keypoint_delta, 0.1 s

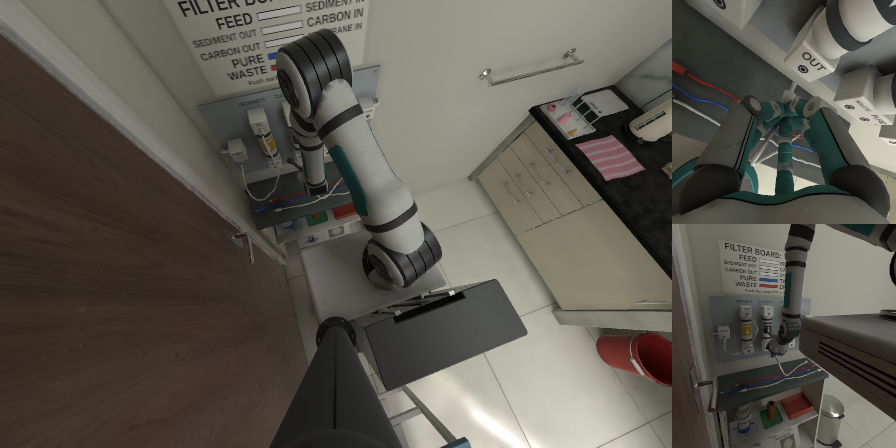R -121 830 563, -22 71 67, 97 22 9, 7, tips 0 -11 145, 10 -3 145, 6 8 145, -6 11 146, -13 -6 145. Base. Camera 1013, 0 93 36, 100 0 0

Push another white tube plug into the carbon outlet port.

R497498506508504500495501498t500503498i495502497m497496497r503493496l505503497 B500500500
